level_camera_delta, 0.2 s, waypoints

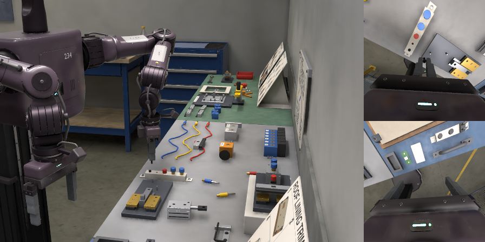R -289 483 865, 0 100 0, -43 0 -90, 110. L -109 586 1406, 0 100 0, 25 0 -97, 9. Base. Camera 694, 0 31 95, 100 1 0

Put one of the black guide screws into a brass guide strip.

R500500500500500500500 L470500400500393500491 B500500500
